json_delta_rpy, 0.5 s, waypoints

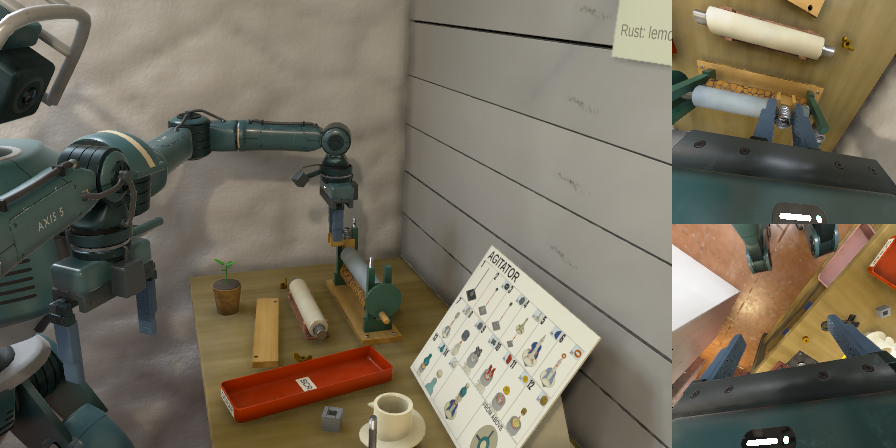R 283 -58 276, 0 0 -100, 0 100 0, 110. L 235 663 171, 0 0 -100, -64 77 0, 22. Base. Camera 809 -575 675, -40 86 -33, 91 42 1

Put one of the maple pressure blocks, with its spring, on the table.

{"right": {"position": {"x": 0.1, "y": 0.0, "z": 0.0}}, "left": {"position": {"x": -89.6, "y": 60.8, "z": -84.4}, "rotation": {"roll": 0.5, "pitch": 0.4, "yaw": -12.8}, "grip": 0.00}, "base": {"forward": -0.1, "left": 0.0, "turn_left": 0.0}}
